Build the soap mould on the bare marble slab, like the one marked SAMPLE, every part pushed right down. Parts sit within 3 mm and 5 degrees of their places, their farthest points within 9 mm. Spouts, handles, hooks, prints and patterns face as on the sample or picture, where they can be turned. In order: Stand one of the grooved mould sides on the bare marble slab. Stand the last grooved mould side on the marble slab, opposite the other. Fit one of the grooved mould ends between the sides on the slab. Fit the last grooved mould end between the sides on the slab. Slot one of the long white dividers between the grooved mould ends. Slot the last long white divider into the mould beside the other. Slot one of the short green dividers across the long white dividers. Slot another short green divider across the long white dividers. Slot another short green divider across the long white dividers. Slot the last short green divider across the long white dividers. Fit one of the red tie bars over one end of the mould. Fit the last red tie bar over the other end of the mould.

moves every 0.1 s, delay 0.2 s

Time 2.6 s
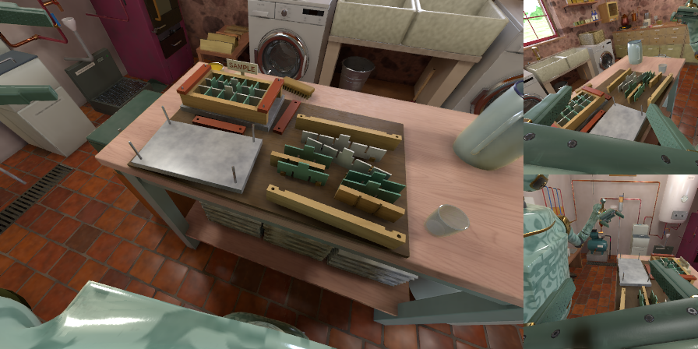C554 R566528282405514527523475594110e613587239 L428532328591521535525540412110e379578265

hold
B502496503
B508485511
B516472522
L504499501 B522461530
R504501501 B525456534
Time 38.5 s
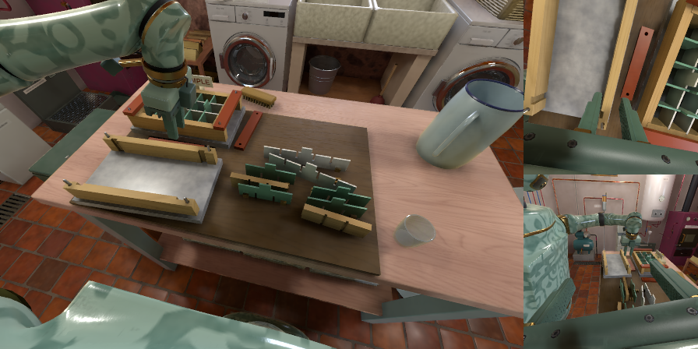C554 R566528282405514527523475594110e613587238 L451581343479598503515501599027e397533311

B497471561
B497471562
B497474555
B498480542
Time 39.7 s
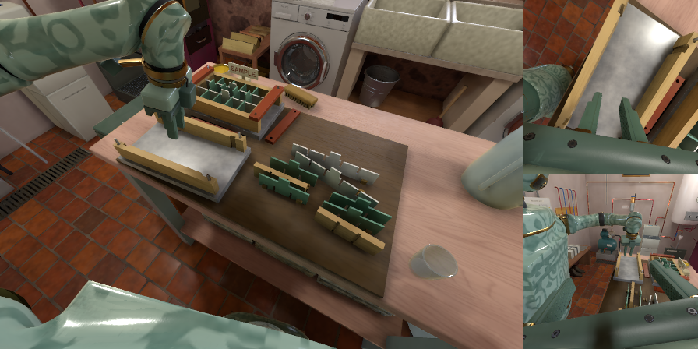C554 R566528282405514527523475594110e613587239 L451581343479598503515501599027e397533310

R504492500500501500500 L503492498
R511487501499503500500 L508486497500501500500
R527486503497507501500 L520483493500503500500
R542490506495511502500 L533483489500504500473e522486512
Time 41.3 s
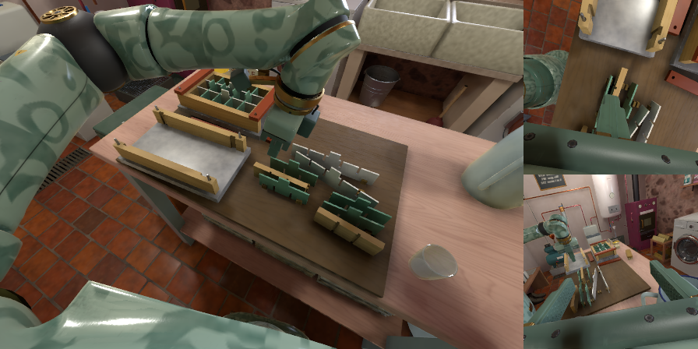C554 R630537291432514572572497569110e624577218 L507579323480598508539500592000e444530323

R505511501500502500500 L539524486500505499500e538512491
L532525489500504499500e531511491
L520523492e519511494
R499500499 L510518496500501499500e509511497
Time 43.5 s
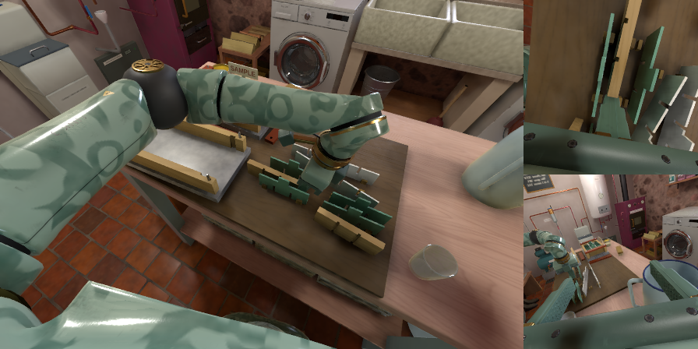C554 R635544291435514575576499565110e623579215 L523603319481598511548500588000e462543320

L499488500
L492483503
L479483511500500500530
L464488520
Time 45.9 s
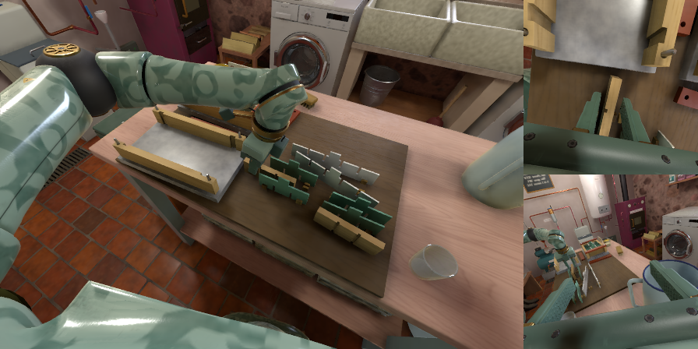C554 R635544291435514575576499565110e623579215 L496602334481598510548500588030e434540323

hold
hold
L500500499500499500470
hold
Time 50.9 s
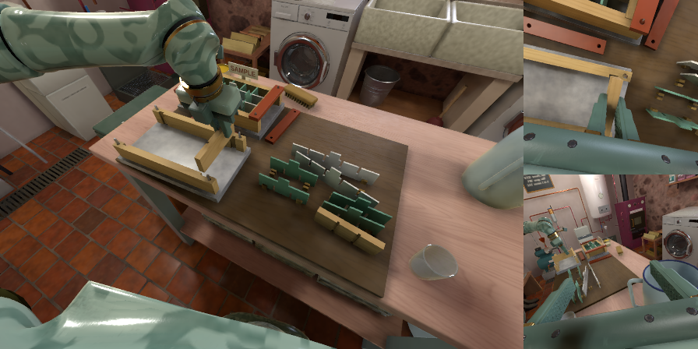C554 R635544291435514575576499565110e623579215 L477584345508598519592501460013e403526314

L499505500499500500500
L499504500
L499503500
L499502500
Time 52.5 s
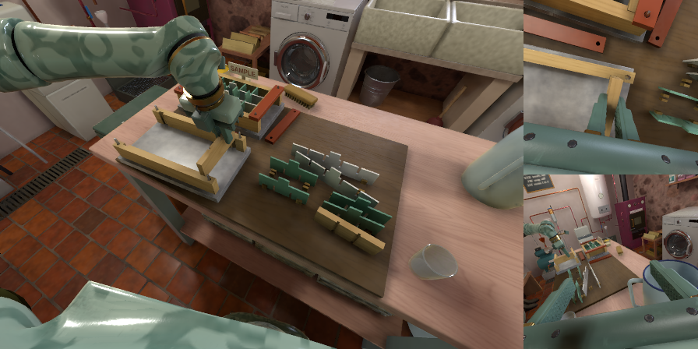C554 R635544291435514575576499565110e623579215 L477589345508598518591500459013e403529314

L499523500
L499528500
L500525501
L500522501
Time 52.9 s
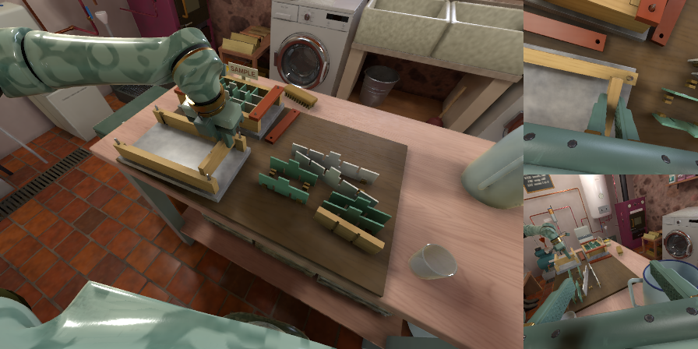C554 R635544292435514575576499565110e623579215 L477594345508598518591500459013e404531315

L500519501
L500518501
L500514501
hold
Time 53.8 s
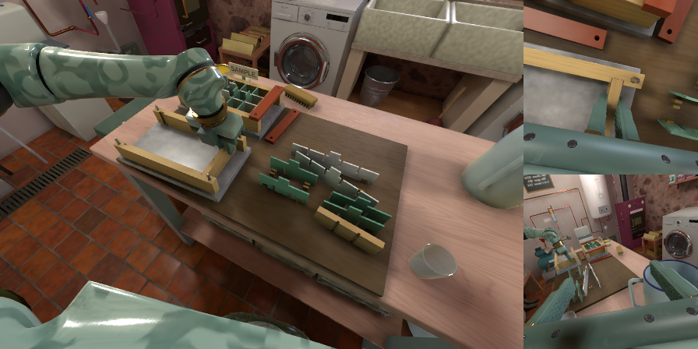C554 R635544292435514575576499565110e623579216 L477599345508598519591501459013e404534315

hold
L499497499
L499491499
L501483499501501500500
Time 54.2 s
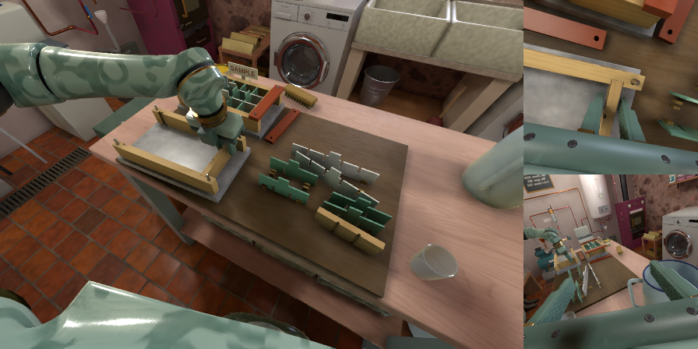C554 R635544291435514575576499565110e623579215 L477599345508598518591500459023e404534315

L506473496502505499500
L511468492503509499500
L517473488504513498500
L521482485505516497497
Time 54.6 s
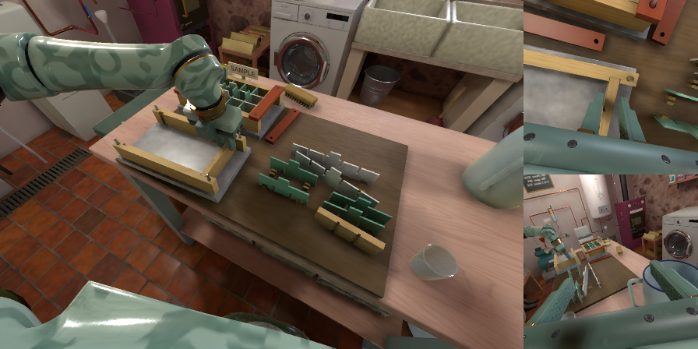C554 R635544291435514575576499565110e623579215 L478593344509598519590501457023e404531314

L523488484505518496500
L524490484505518495500
L524493483505518495500
L524495483505517495500
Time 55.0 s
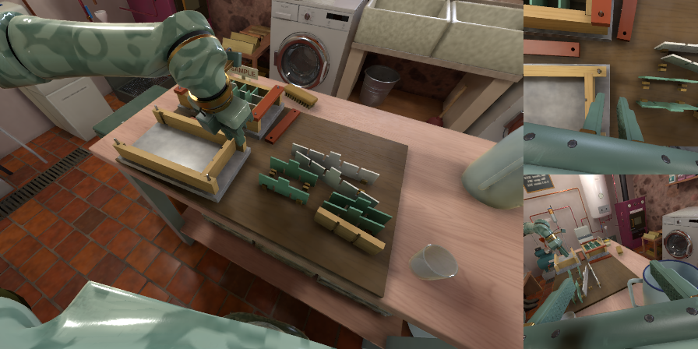C554 R635544291435514575576499565110e623579215 L486584339517596523579501438020e405528315

L524496483504518494500
L524496483504518494500
L523497483503518494500
L523498482503518494500
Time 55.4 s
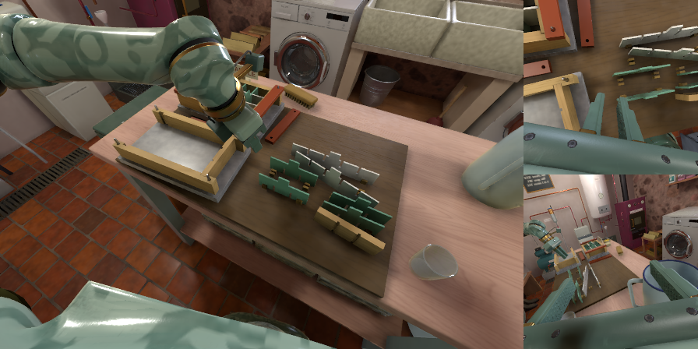C554 R635544291435514575576499565110e623579215 L496581332530592524560501420020e407529316

L523498482503517493500
L524499482502517493500
L524499482502518493500
L523500481501518493500
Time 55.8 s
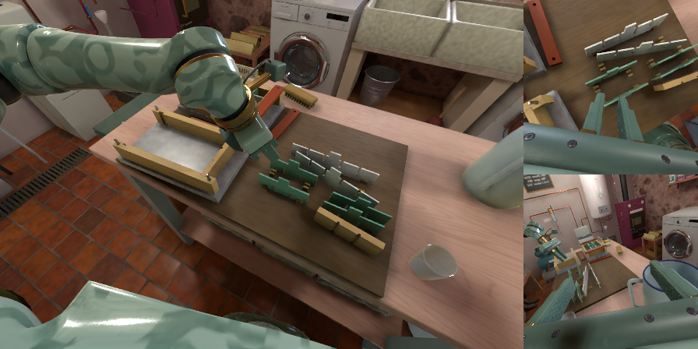C554 R635544291435514575576499565110e623579215 L506581325543588519538501408020e410531317

L523501481501518493500
L523501481501517493500
L523502481500518493500
L523502481500518493500
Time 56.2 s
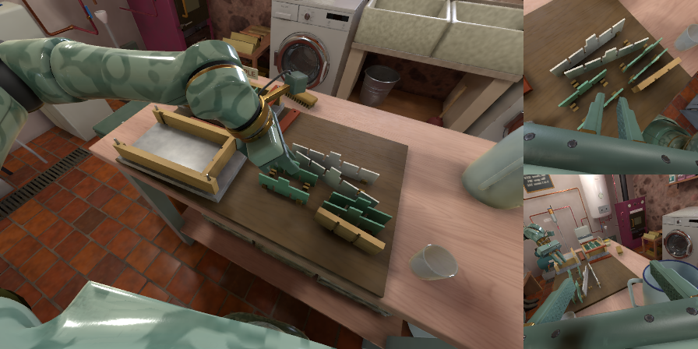C554 R635544291435514575576499565110e623579215 L516581317555583507513500401020e414536319

L522503481499518493500
L522503481499517493500e515510503
L522505480498517493500
L522506480498517493500
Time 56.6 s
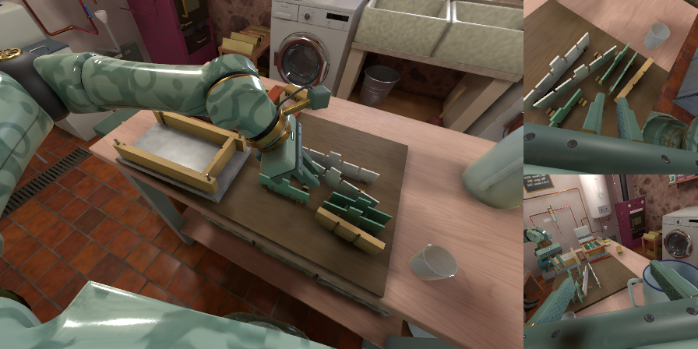C554 R635544291435514575576499565110e623579215 L526582310562578492487500401020e419541320

L521508480498518493500
L521509480498518493500
L519512481497516494500
L517515483497514495500
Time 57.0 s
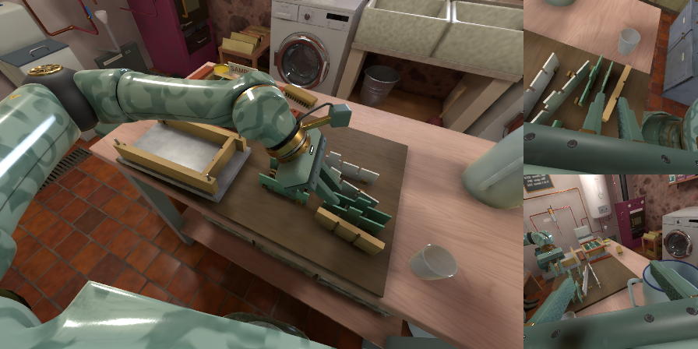C554 R635544292435514575576499565110e623579215 L535585301565571474463500407020e427547321

L512516488498511496500
L507515493499506498500
L502510497
L500504499500501500500
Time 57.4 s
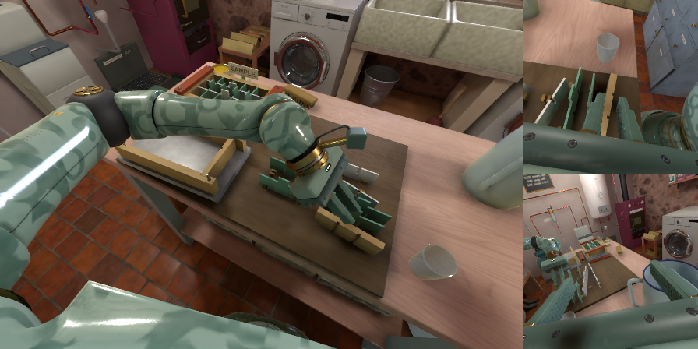C554 R635544292435514575576499565110e623579215 L542591295563565458444500417020e435554321

hold
hold
L500505500500499500500
L500512501
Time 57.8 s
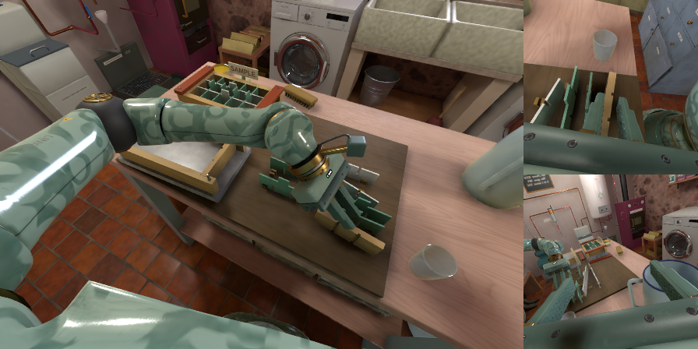C554 R635544291435514575576499565110e623579215 L543593294562564456442500418020e436556320

L500518501
L500520500
L500517499
L500512499
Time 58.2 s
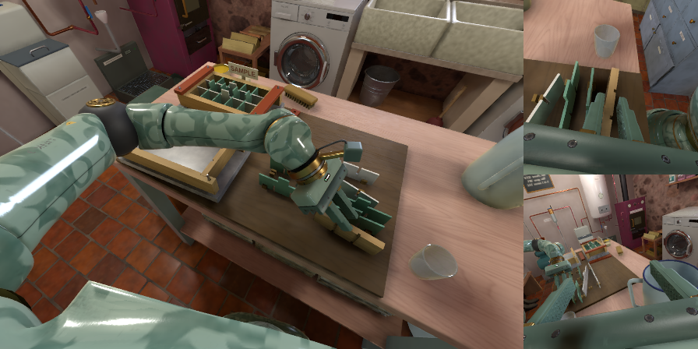C554 R635544292435514575576499565110e623579215 L543598294563564456443500418020e436559320

L500506500
hold
hold
L499499499500500500480
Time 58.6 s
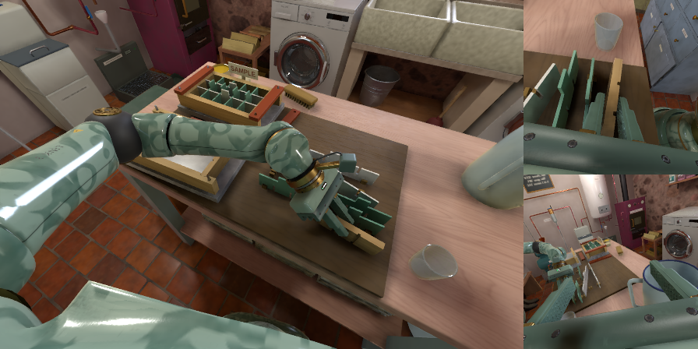C554 R635544291435514575576499565110e623579215 L543603294563564456443500418020e437562319

hold
hold
hold
hold
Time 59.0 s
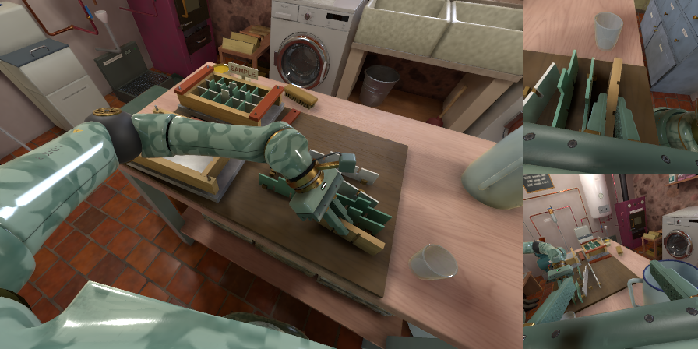C554 R635544291435514575576499565110e623579215 L543603294563564456443500418013e436562319

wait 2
L500493500
L499485500500499500500
L492476504500496500500
L483472509500493500500
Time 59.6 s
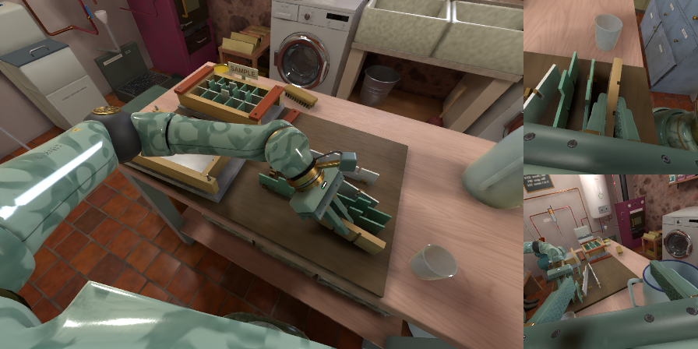C554 R635544291435514575576499565110e623579215 L543602294563564456443500418013e436561319

L470472516500488500500
L461475522500484500500
L456479525500481500500
L455483524500481500500
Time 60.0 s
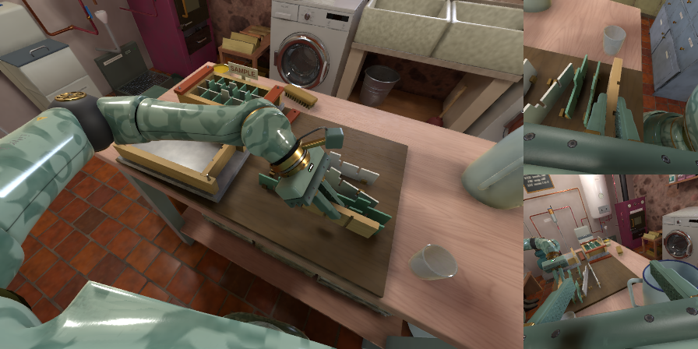C554 R635544291435514575576499565110e623579215 L534591299568565465455500411013e427555320

L456486525500481500500
L455488525500481500500
L455489525500481500500e453487473
L454490526500481500500e456486470
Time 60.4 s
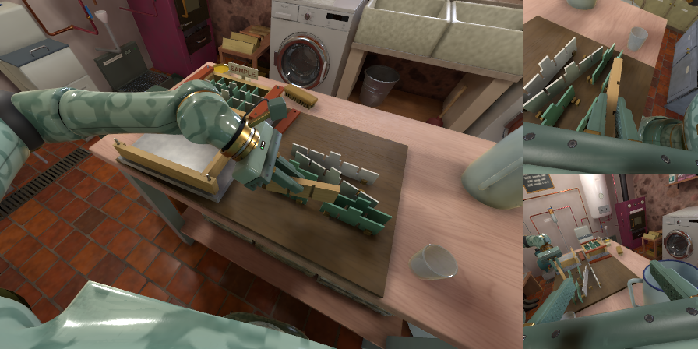C554 R636544291435514575576499565110e623579215 L516584310575565485481500402013e405550313

L454491526500481500500e460487468
L454492526500480500500
L454492526500480500500
L454493526500481500500
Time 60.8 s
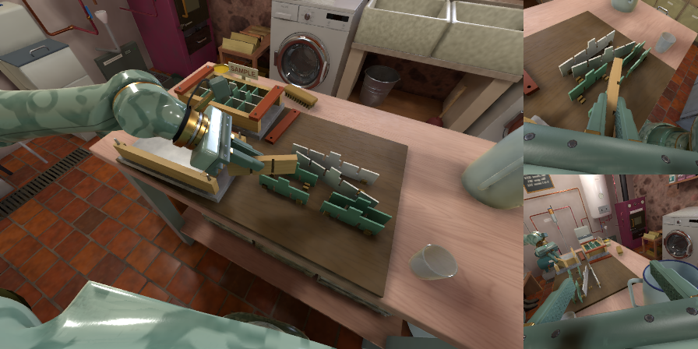C554 R636544291435514575576499565110e623579215 L497580320576564507509500400013e386544301

L454494526500481500500
L453495525500481500500
L453496525500480500500
L452496525500480500500
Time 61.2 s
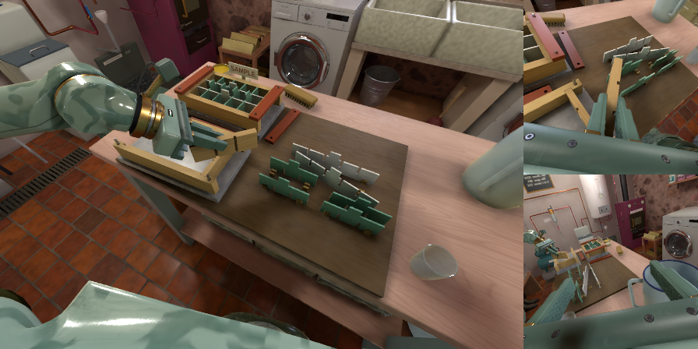C554 R636544291435514575576499565110e623579215 L477577331572564528536500407013e374540286

L453497526500481500500
L452498526500481500500
L452499525500480500500
L451500525500480500500
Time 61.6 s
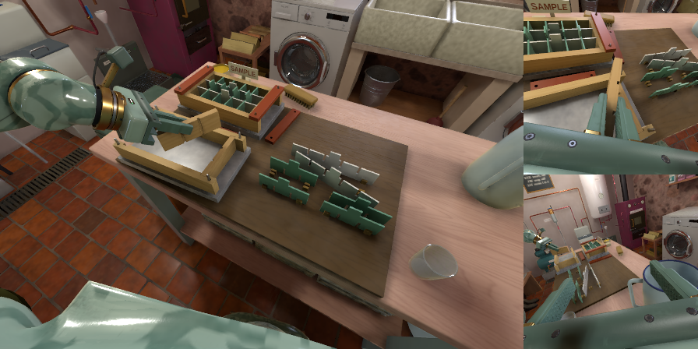C554 R636544291435514575576499565110e623579215 L457576342561564546560500420013e367536273

L451502524500481501500
L451504524500481501500
L454508523500481500500
L459511520500483500500
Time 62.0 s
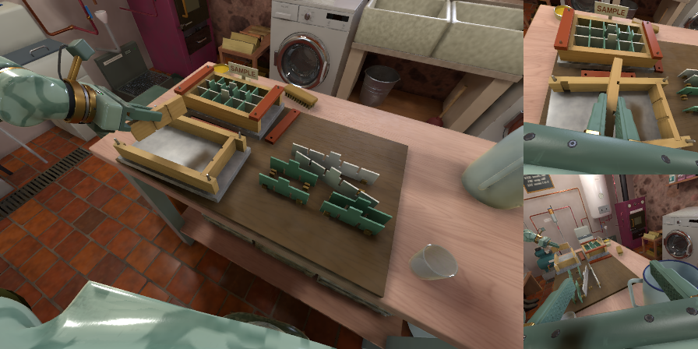C554 R635544291435514575576499565110e623579215 L437576352546564561580500440013e365533265

L471514514500488500500
L484513507500493500500
L494508503
hold
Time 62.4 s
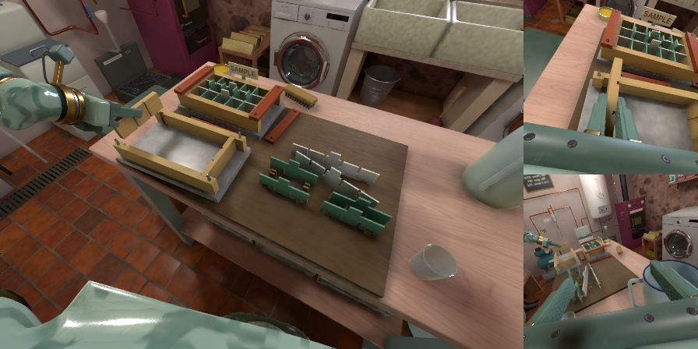C554 R635544291435514575576499565110e623579215 L422581359532564569591500458013e364533262

hold
L500500499
hold
L500503499501500501500
L500505499
L500506499501500501500
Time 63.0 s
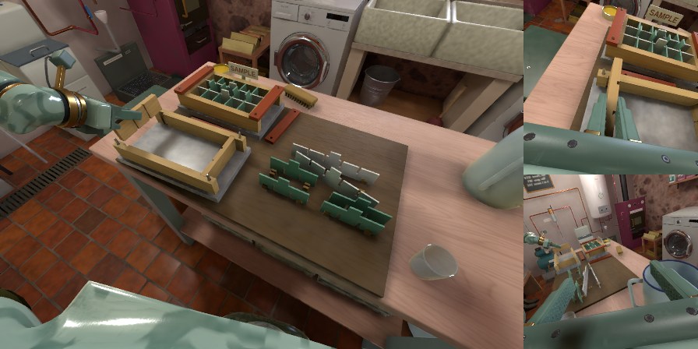C554 R635544291435514575576499565110e623579215 L421583360531564570591500459013e364533262

L500506500
L501505499
L501503499
L501502499
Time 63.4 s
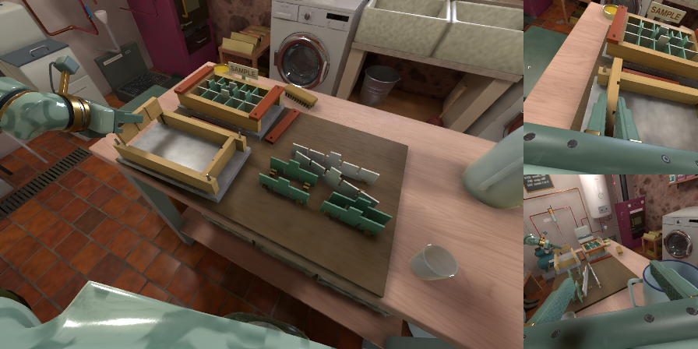C554 R635544291435514575576499565110e623579215 L421585360530564571591502459013e364533263

L501502499
L499502500
L497502501
L498503501
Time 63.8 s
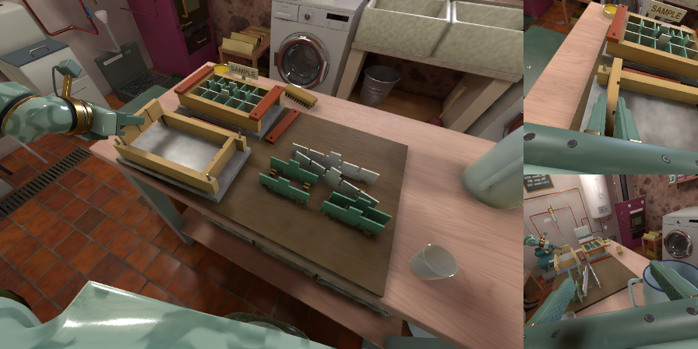C554 R635544291435514575576499565110e623579215 L421586360530563571592502460013e364533263

L500504500
L500506500499500501500
L500508500
hold
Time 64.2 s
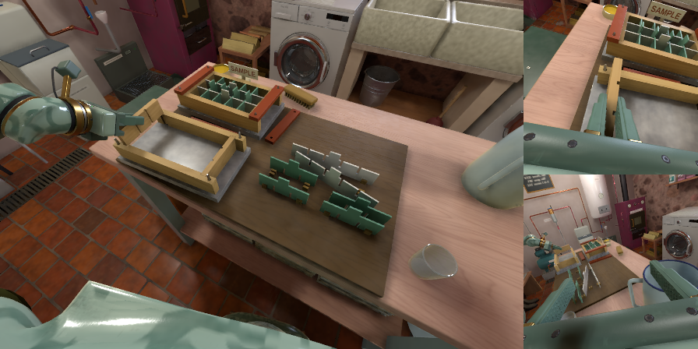C554 R635544292435514575576499565110e623579215 L421587360531563571591502459013e364533263

hold
L500505500
hold
L500506500
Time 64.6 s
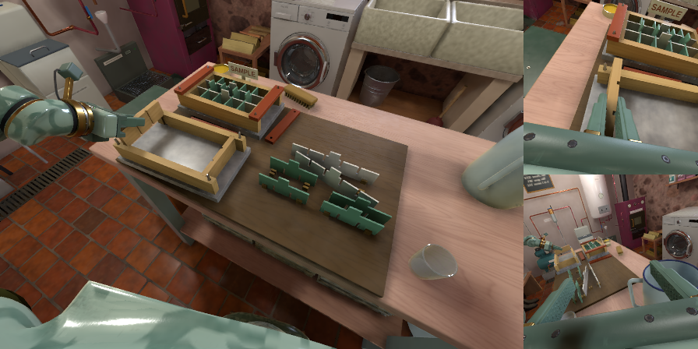C554 R635544292435514575576499565110e623579215 L421588360530563571591502459013e364534263

L500511500
L500517500
L500524500
L500529500
L500532500
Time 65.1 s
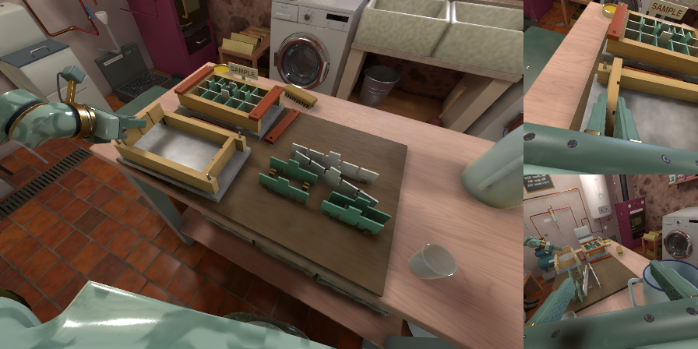C554 R635544292435514575576499565110e623579216 L421589360530562572591503459013e364534264

L500531501
L500528501
L500526501
L500523501
